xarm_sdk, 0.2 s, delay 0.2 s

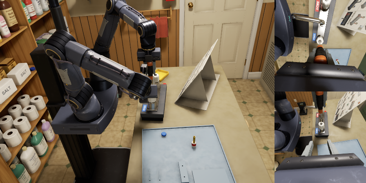R 390 -250 284, -1 71 -71, 100 1 0, 48. L 402 -57 293, 0 0 -100, 100 0 0, 29. Base. Camera 488 -1055 867, -14 81 -57, 99 10 -10
right.set_servo_cartesian([390.5, -250.1, 283.6, -179.7, -44.9, 90.1])
right.set_gripper_position(374)
left.set_servo_cartesian([401.6, -57.0, 292.9, 180.0, 0.1, 89.8])
left.set_gripper_position(224)
base.move(0.0, 0.0, 0.0)

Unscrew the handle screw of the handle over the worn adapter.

right.set_servo_cartesian([390.7, -250.0, 283.6, -179.7, -44.9, 90.1])
left.set_servo_cartesian([399.4, -55.6, 289.3, 180.0, 0.0, 145.5])
left.set_gripper_position(0)
base.move(-0.1, 0.0, 0.0)
